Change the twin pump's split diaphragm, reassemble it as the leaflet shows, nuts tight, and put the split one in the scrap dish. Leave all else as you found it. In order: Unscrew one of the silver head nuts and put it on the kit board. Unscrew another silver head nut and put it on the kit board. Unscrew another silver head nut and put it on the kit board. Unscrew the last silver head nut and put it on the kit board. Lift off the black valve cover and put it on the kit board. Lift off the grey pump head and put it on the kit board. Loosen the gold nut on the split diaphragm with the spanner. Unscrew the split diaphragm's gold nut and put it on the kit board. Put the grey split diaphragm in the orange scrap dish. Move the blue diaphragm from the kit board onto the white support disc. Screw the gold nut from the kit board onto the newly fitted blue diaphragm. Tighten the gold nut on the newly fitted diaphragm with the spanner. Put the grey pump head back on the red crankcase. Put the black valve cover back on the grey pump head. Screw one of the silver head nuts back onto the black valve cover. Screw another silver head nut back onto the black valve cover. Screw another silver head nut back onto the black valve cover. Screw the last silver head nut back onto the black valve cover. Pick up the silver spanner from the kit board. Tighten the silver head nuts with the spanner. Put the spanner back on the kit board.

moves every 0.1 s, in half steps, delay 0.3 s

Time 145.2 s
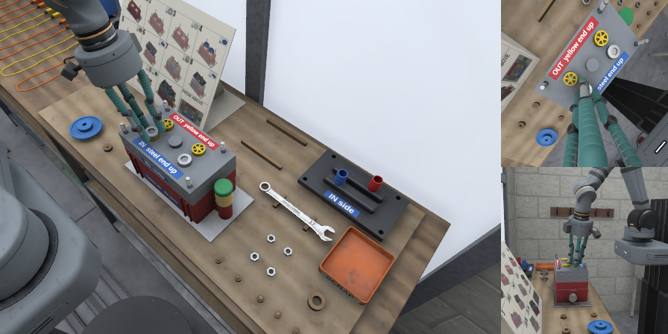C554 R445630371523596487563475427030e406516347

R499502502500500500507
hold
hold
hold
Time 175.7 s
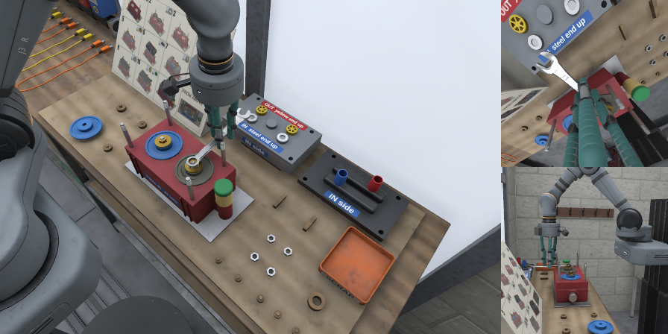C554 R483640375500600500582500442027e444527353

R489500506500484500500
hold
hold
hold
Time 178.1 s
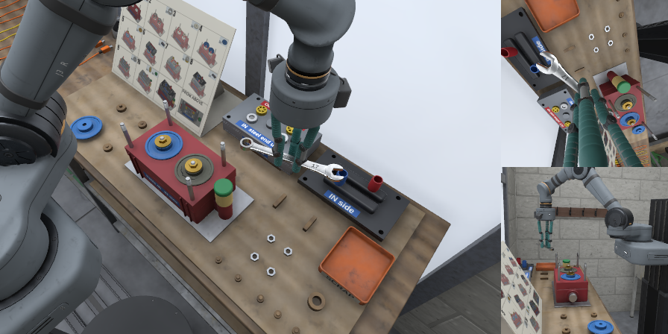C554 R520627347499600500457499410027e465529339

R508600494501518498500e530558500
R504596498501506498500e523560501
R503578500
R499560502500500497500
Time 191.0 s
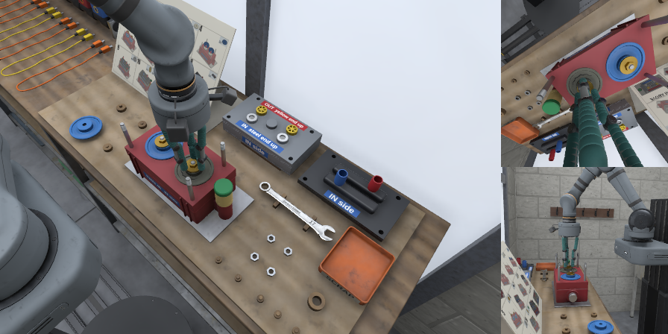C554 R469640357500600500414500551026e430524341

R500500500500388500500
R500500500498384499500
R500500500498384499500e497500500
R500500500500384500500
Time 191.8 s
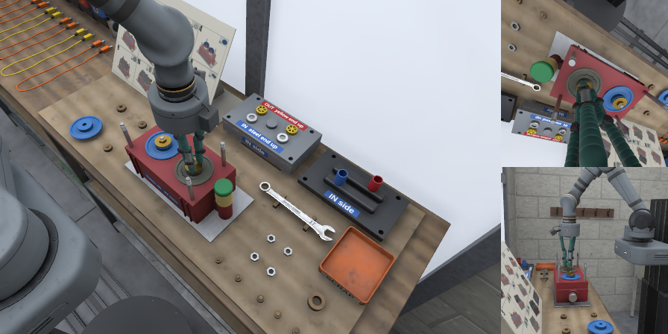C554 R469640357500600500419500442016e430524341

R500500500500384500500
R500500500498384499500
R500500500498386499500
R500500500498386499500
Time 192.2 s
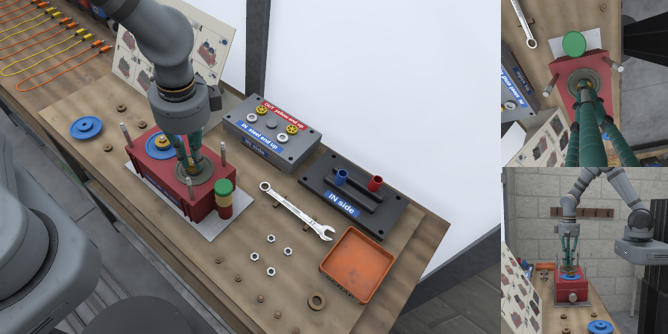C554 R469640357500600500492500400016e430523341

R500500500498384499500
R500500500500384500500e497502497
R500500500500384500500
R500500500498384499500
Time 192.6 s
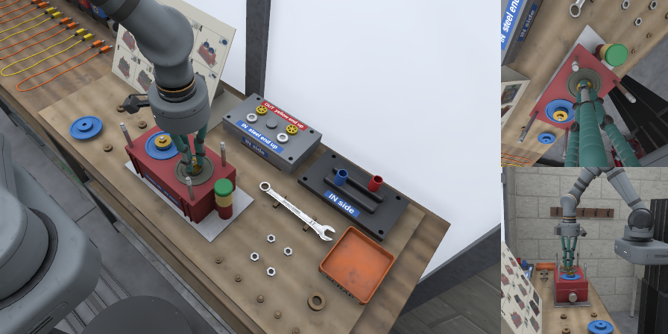C554 R469640357500600500572500430016e430523342

R500500500498384499500
R500500500498384499500
R500500500498384499500
R500500500498386499500
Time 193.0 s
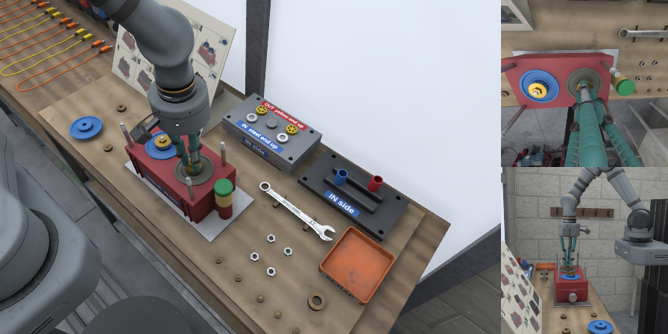C554 R469640357500600501599500512016e430523342

R500500500498386499500e496502499
R500500500498394499500
R500502500500432497500
R500502500500476500500
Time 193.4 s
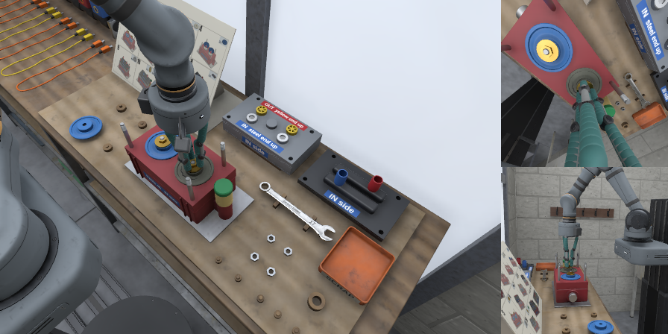C554 R469639357500600500554500584016e431522342

R500502500500496500500
hold
hold
R500500500500510500511
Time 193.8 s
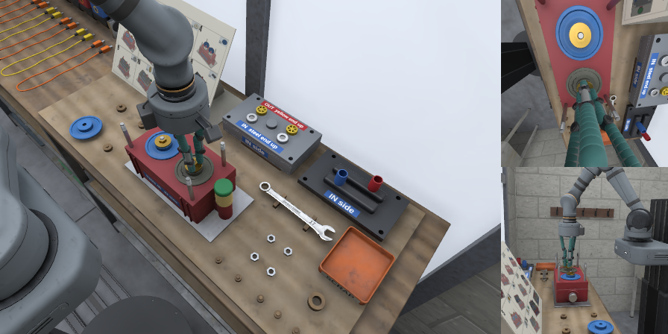C554 R469639357500600500505500600016e431522342

R500500500500528500500
R500498500500564500500
R500496500500598500500
R500496500502616501500
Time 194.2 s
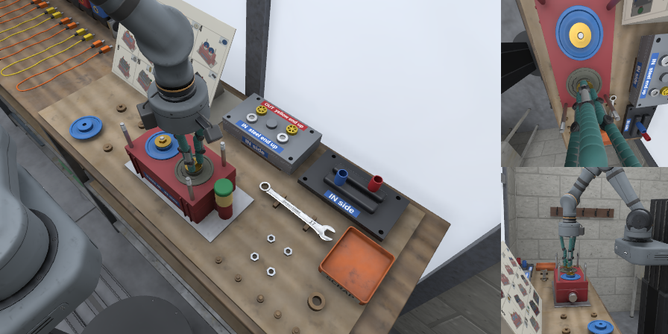C554 R469639357500600500508500600017e431522342

R500498500502620501500
R501500498502618501500
R500500500500618500500
R500500500500618500500e494506498
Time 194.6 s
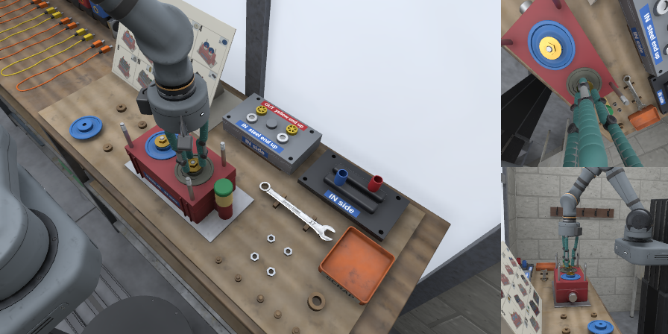C554 R468639357500600500567500574027e430522342

R499500502502618501500
R498500499502618501500
R501500498500618500500
R502500501500618500500
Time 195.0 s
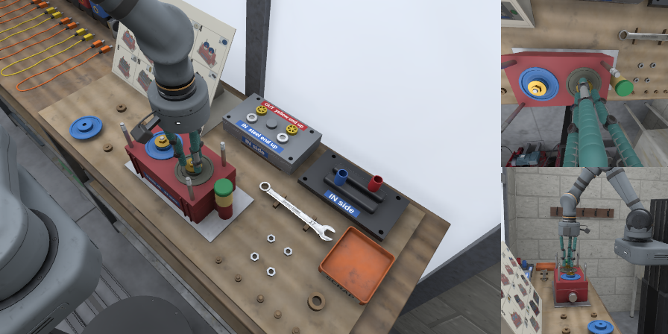C554 R469639357500600500600500493027e430523342

R499500502502616501500
R500500500502618501500
R501500498500618500500
R500500500500616500500e493506496
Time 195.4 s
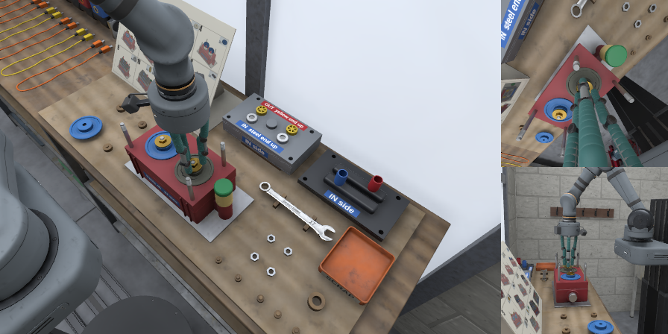C554 R469639357500600500557500418027e430523342

R499500502500618500500
R497500500500618500500
R500500500501620498500
R502500501501618498500
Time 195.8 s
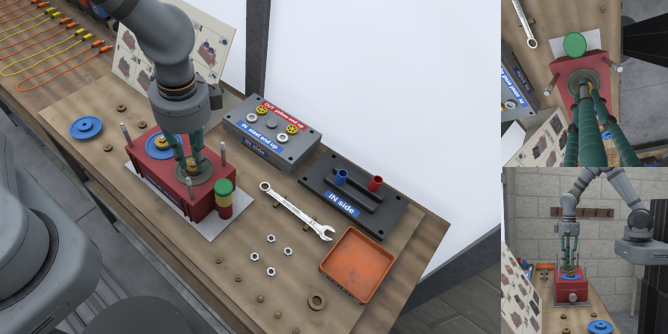C554 R469639357500600500472500404027e430523341

R500500500502618501500
R500500500502618501500
R500500500500614500500
R500502500500590500500
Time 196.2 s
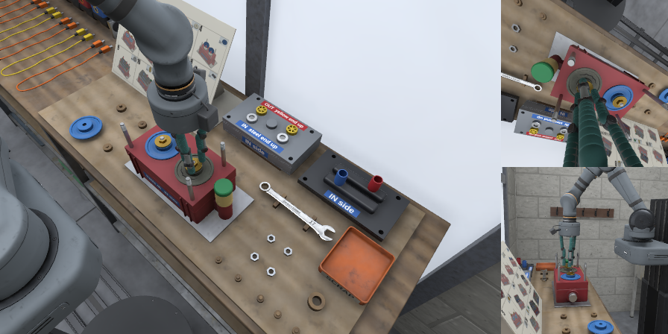C554 R469639357500600500407500463027e429523341

R500504500500562500485
R500504500500536500500
R500502500500512500500
R500500500500460500500e497506497
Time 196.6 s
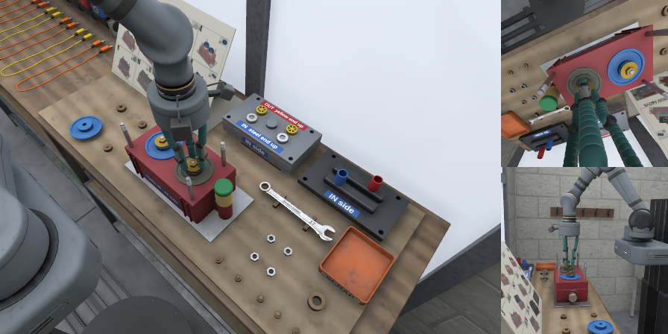C554 R468639357500600500409500542027e429523341

R500500500500410500500
R500500500500386500500
R500500500498384499500
R500500500498384499500
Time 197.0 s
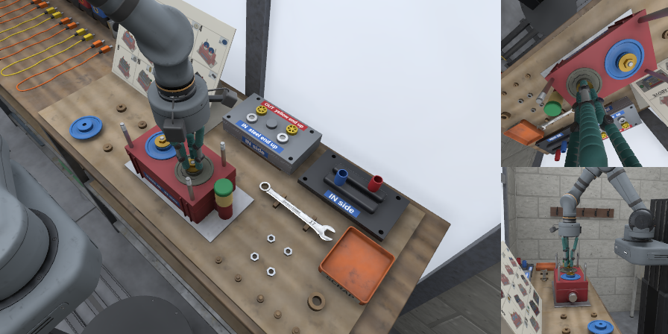C554 R469640357500600500411500545016e429524341

R500500500500384500500
R500500500500384500500
R500500500498384499500e496502499
R500500500498386499500
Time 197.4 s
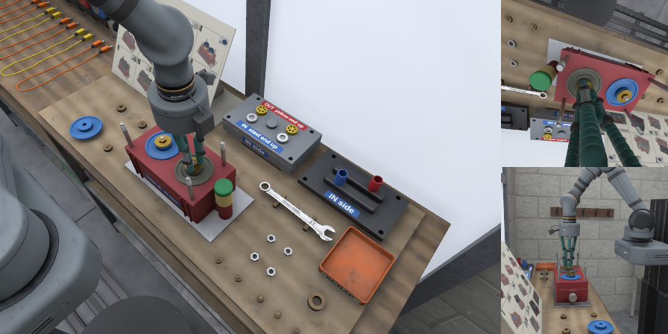C554 R469639357500600500408500461016e430523342

R500500500498384499500
R500500500500384500500
R500500500500384500500
R500500500498384499500
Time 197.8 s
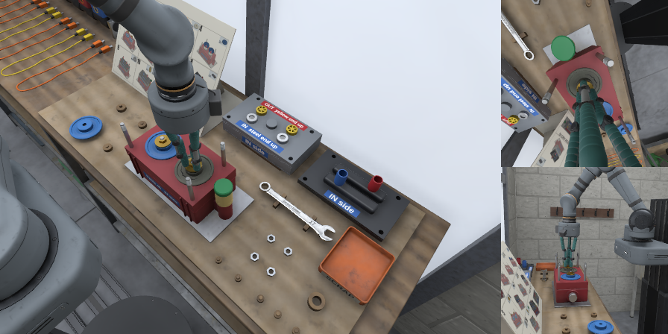C554 R469639357500600500471500404016e430523341

R500500500498384499500e500506500
R500500500498384499500
R500500500498386499500
R500500500498386499500
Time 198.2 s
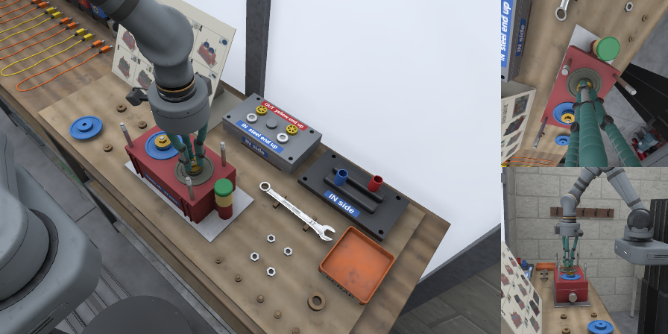C554 R469639357500600501555500417016e430523342

R500500500498386499500
R500500500498384499500
R500500500498384499500
R500500500498384499500e496502499
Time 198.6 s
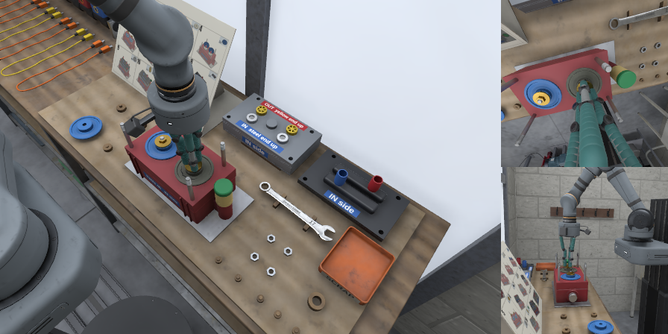C554 R469639357500600501599500489016e430523342

R500500500498384499500
R500500500498386499500
R500500500498394499500
R500500500498434499500
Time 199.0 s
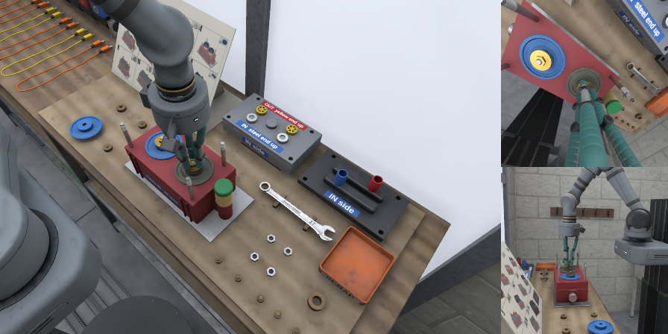C554 R469639357500600501571500570016e430522342

R500500500500476500500
R500500500500496500500
hold
R500500500500502500511
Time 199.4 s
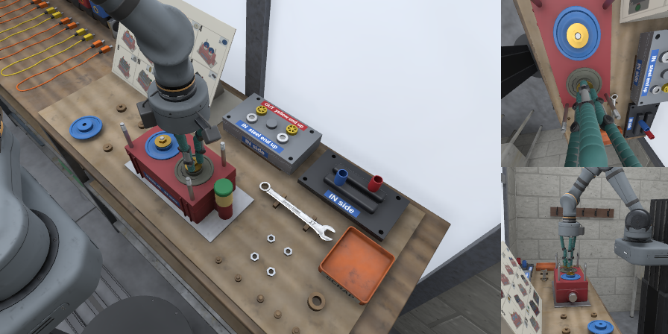C554 R469639357500600500507500600016e431522342

R500500500500510500500
R500500500500526500500
R500498500500562500500
R500496500500598500500
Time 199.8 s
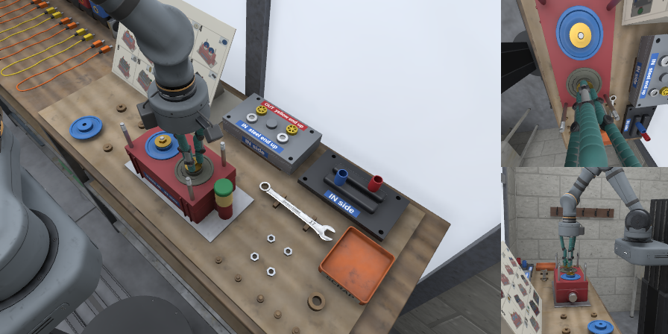C554 R469639357500600500506500600017e431522342

R500496500500616500500
R500498500502618501500
R500500500502618501500e494504495
R501500498502618501500
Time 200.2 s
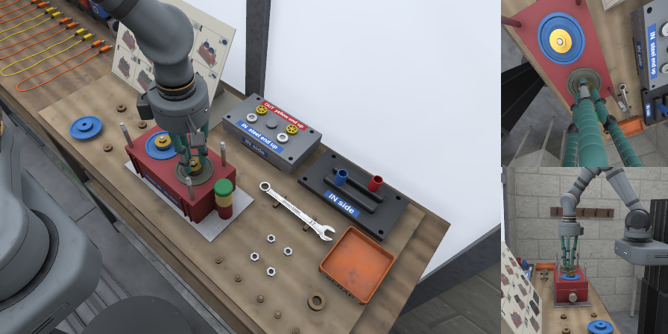C554 R469639357500600500549500587027e430522342

R498500499500618500500
R500500500500618500500
R500500503500618500500
R500500500502618501500
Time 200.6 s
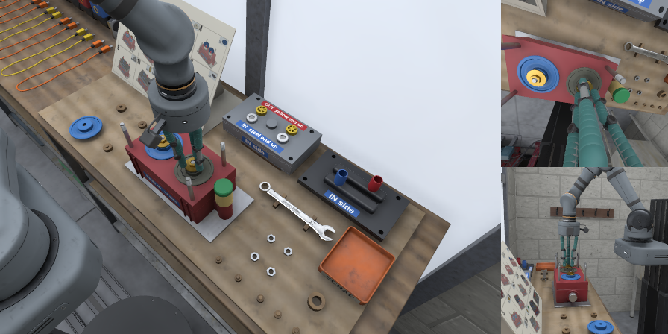C554 R469639357500600500599500516027e430523341

R500500500502618501500
R500500500500618500500
R500500500500616500500
R500500500501618498500e491504495
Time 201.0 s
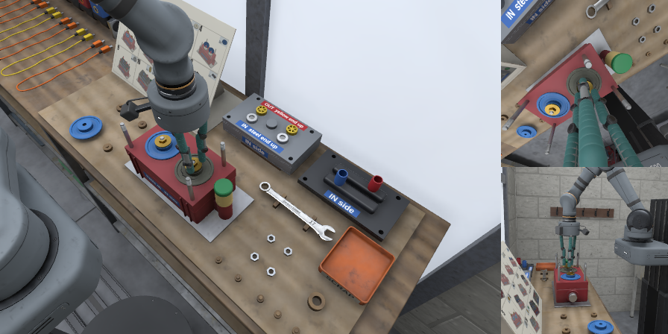C554 R468639357500600500574500433027e430523342

R500500500501620498500
R498500499502618501500
R500500500502618501500
R502500501502618501500
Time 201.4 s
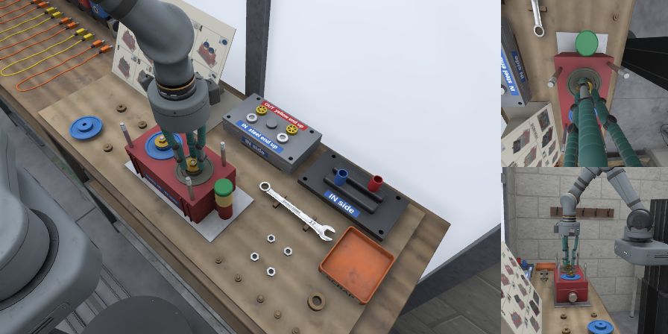C554 R469639357500600500493500400027e429523341

R500500500500618500500
R498500499500618500500
R500500500500618500500
R500500500502614501500e500506497
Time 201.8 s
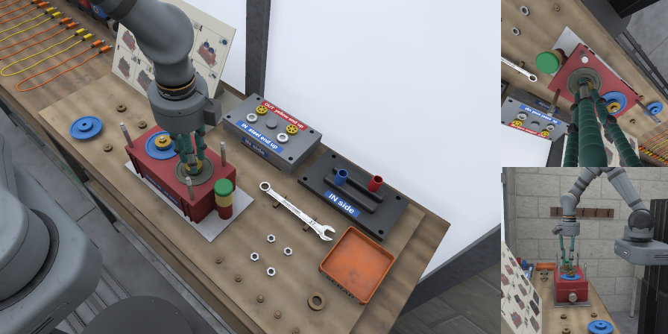C554 R469639357500600501418500443027e429523341

R500502500502590501500
R498504499500564500485
R500504500500538500500
R502502501500512500500
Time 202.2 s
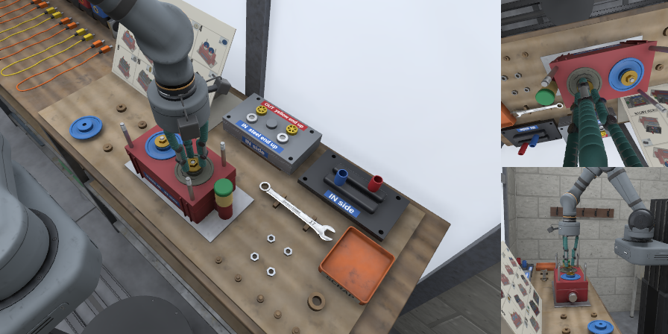C554 R469639357500600500404500527027e429523341

R500500500498460499500
R500500500498412499500
R500500500500392500500
R500500500500388500500e497502497
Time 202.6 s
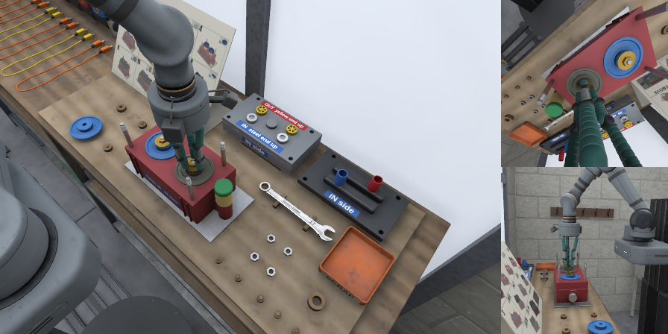C554 R469639357500600501417500556017e429524341

R500500500498386499500
R500500500498388499500
R500500500498390499500
R500500500500388500500
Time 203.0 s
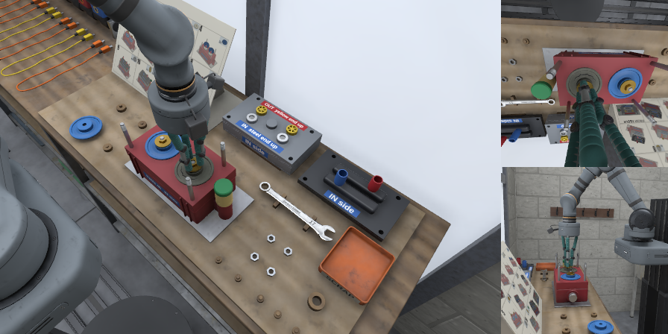C554 R469639357500600500401500485016e430523341

R500500500500388500500
R500500500498388499500
R500500500498388499500e496502499
R500500500498388499500
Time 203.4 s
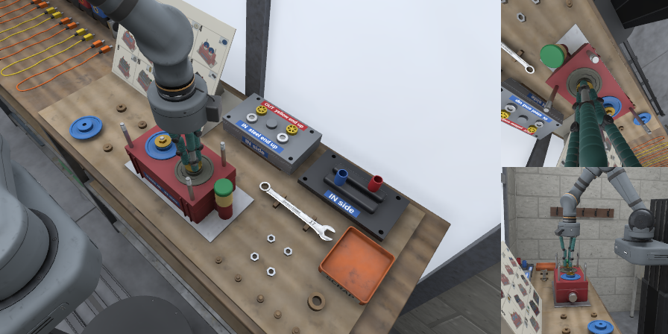C554 R469639357500600500447500415016e430523341

R500500500498388499500
R500500500500388500500
R500500500499388502500
R500500500498388499500
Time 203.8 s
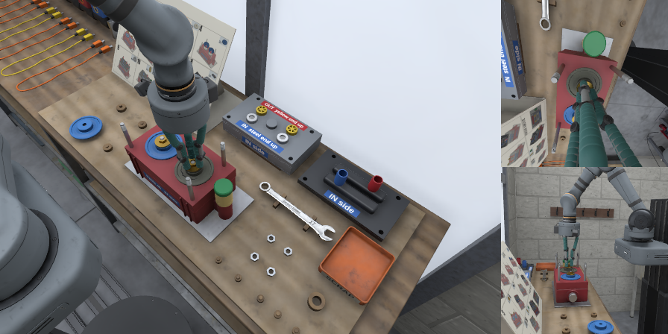C554 R469639357500600500529500404016e430523341

R500500500498388499500
R498500499498388499500e500504500
R501500498498390499500
R500498497498388499500
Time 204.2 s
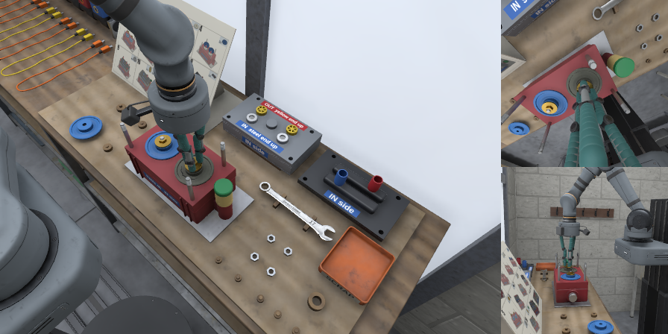C554 R469639357500600501591500459016e430522342

R500496500500388500500
R500496500499396502500
R500498500498436499500
R500500500500478500500
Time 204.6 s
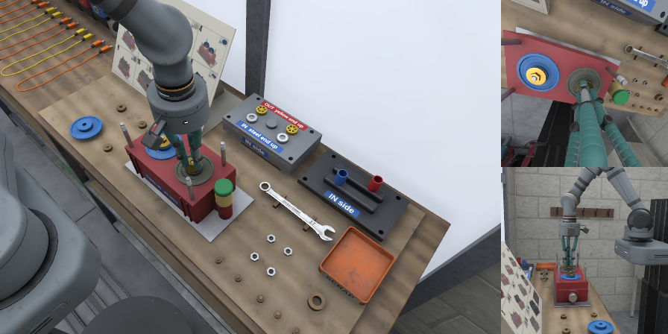C554 R468639357500600500591499541016e430522342

R500500500500496500500
hold
R500496500
R500484500
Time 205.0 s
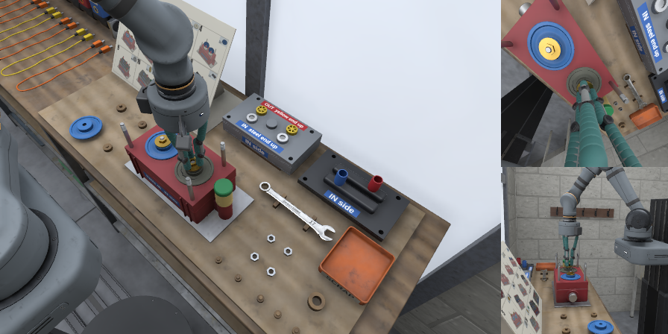C554 R468638357500600500560500580016e430522342

R501472498500502500500
R509462492500510500500
R520460480500520500500
R543472460500534500500
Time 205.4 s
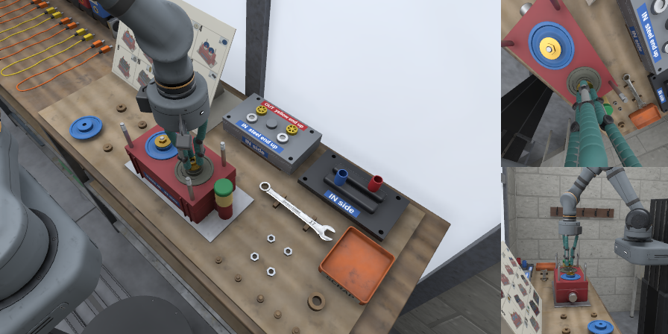C554 R469637357500600500560500580016e430521341

R566486443500544500500e540508482
R578498433502544501500e552516477
R578508430500540500500
R576516431498538499500
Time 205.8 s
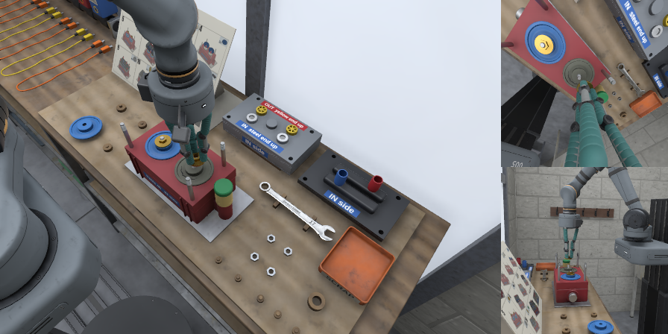C554 R473629352501600500571499570016e429519339

R578522433498538499500
R577528434498536499500
R577532434498534499500
R575534436500534497500
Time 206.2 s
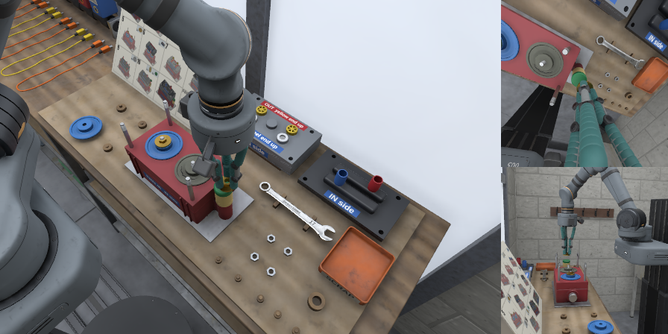C554 R490631337499600501590500544016e443522334

R571538437500536497500
R570546439501536498500
R567554442501536498500
R562562448500538497500
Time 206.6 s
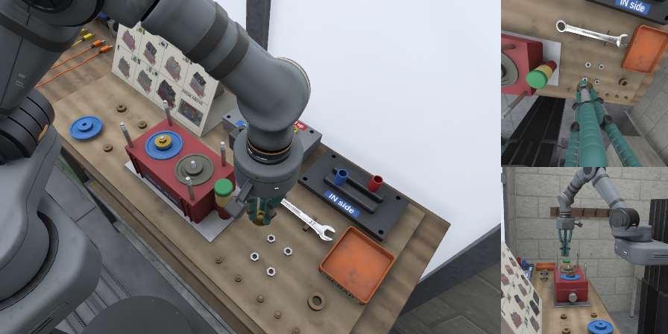C554 R507638323499600500598501518016e459529327

R551566457500538497500
R531562474500524497500
R515554489500510497500
R504552498
